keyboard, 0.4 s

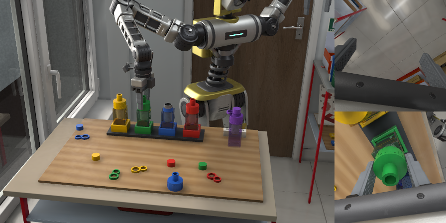R -94 706 1606, 0 100 0, 40 0 92, 50. L 640 392 1886, 0 100 0, 88 0 48, 110. Base. Camera 847, 0 42 91, 100 0 0

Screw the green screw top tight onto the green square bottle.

R> w1 e3 x6
